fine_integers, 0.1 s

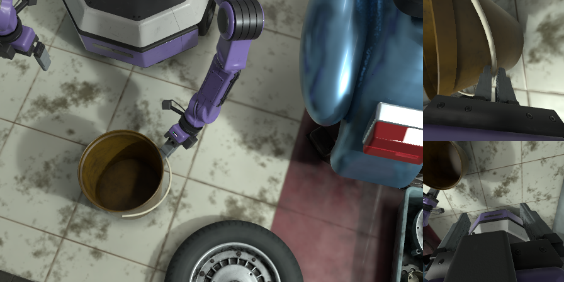R 521 -49 530, 0 0 -100, 0 -100 0, 94. L 538 278 145, 59 -41 -69, -62 32 -72, 13. Camera 966 535 1693, -31 -8 -95, -31 95 2
52127,-4878,52965,-31415,13,-5,9400,53762,27766,14458,-13247,22661,-10117,1305

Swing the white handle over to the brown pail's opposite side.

52093,-4874,52951,-31416,12,-4,9400,53668,27765,14442,-13257,22675,-10099,1005
